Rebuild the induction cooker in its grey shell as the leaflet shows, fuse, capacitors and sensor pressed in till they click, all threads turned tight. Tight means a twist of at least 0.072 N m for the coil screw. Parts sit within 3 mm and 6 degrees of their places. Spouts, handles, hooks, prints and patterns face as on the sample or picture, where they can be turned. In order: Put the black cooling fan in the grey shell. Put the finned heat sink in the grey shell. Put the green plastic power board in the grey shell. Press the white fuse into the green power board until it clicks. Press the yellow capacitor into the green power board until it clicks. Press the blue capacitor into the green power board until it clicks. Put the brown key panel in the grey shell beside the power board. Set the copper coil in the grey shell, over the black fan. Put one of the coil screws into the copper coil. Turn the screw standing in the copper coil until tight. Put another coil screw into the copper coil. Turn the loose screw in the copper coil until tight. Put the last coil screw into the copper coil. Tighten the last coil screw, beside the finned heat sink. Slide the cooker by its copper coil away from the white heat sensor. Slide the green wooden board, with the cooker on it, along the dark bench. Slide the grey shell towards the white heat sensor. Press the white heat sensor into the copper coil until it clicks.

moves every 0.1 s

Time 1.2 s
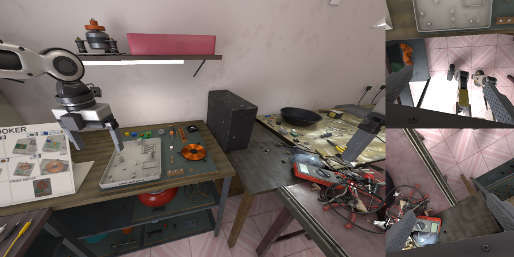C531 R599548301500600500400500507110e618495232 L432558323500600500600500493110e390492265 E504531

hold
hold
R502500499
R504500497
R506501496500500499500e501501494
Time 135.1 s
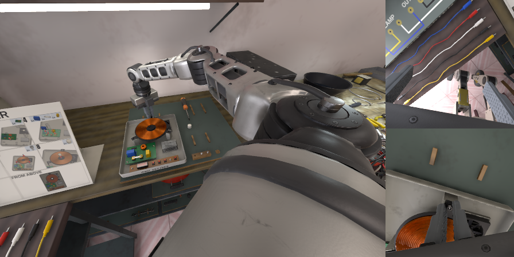C545 R444603378500600500569500572008e507530347 L382551228500600500561500579110e407486161 E448545

R500501500500500500497
hold
R500501500500513499500
R500501500500535499500
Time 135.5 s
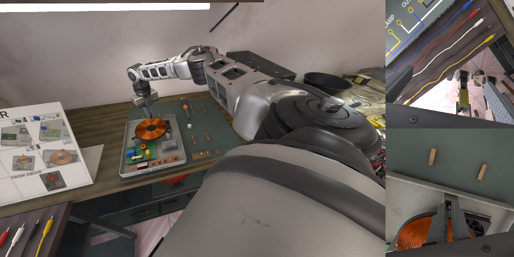C545 R444603378500600500575500567008e506530346 L382551228500600500561500579110e407486161 E448545

R500501500500550500500e498496500
R500501500500555500500
R500501500500556500500
R500501500500557500500
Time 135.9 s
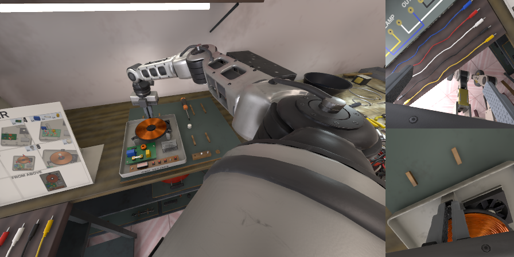C545 R444603378500600500600500495008e506530346 L382551228500600500561500579110e407486161 E448545

R501501500500558500500e500497500
R501501500500557500500
R501500500500557500500
R501500500500557500500e499498500 Le501500500
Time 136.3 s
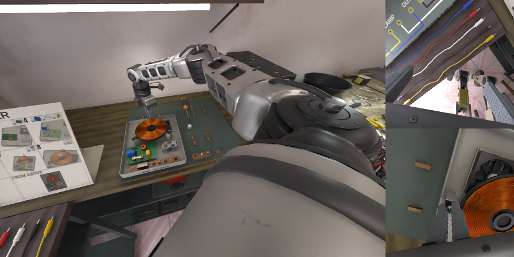C545 R444603378500600500562500422008e506529346 L382552228500600500561500579110e407487161 E448545

R501500500500557500500
R501500500500557500500
R501501500500557500500e499496500
R502501499500557500500 Le499503499
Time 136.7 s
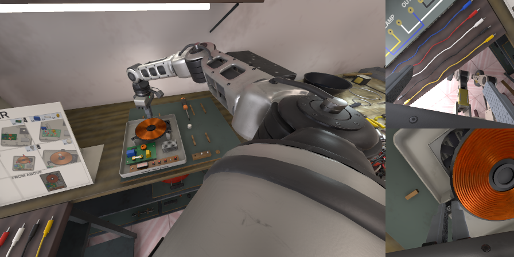C545 R444603378500600500482500402008e505528346 L382551228500600500561500579110e407486161 E448545

R502501499500556500500
R501501499499556500500e499497499 Le500501500
R501501499499556500500
R501501499499556499500
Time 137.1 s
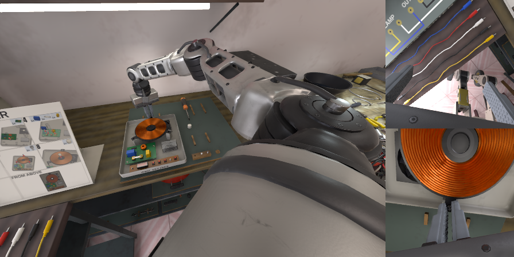C545 R444603379500600500414500449008e505526346 L382551228500600500561500579110e407487161 E448545

R501501499499556500500
R501500499500556500500e499496500
R501500499500544500505
R500500498500521500500
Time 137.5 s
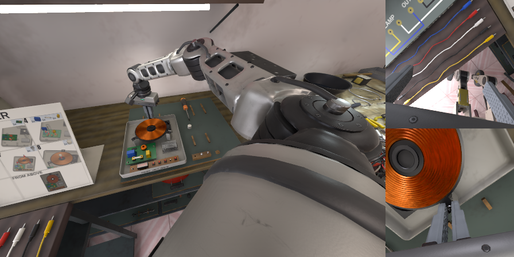C545 R444603378500600500403500523010e505526346 L382552228500600500561500579110e407487161 E448545

hold
hold
R500499500500489500500
R500497501500468500500
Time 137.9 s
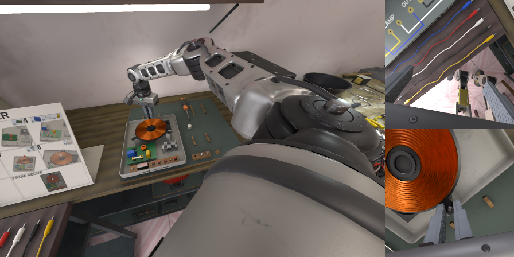C545 R444603378500600500403500525013e505526346 L382552228500600500561500579110e407487161 E448545

R500497501500453500500e501500500
R500498500500449500500
R500499500500448500500
R500500500500448500500e501501500
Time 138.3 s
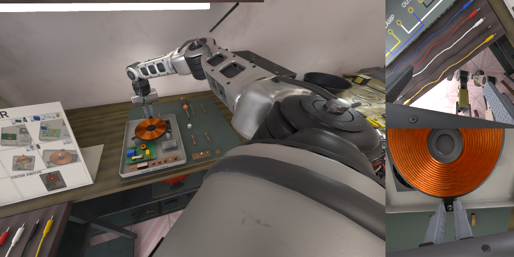C545 R444602378500600500409500458013e506526346 L382551228500600500561500579110e407486161 E448545

R500501500500448500500
R499500500500448500500
R500500500500449500500
R500500500500449500500e500502501
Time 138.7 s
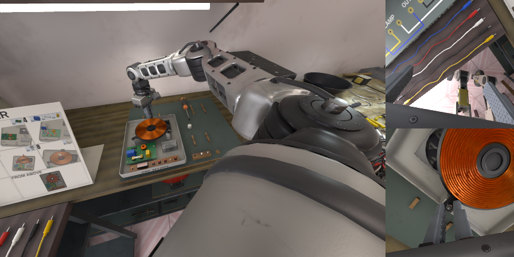C545 R444602378500600500475500403013e506528346 L382551228500600500561500579110e407487161 E448545

R501500500500448500500
R500500500500448500500e499501501
R500500500500448500500
R500500500500448500500
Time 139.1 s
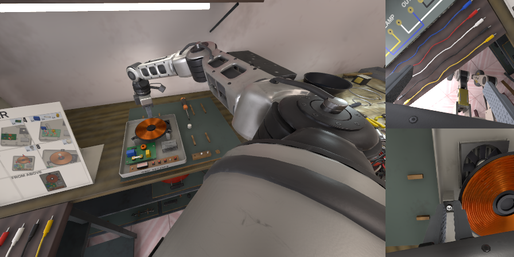C545 R444602378500600500551500414013e506528346 L382551228500600500561500579110e407487161 E448545

R501500500500449500500e499501501
R500500501500449500500
R500501500500460500500
R500504500500481500500
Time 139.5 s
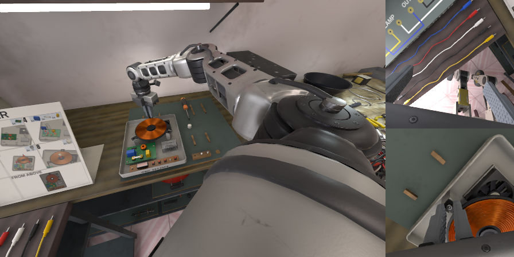C545 R444602378500600500595500468013e506529346 L382551228500600500561500579110e407487161 E448545

R500504500500495500500
hold
hold
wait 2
R499501500500500500496
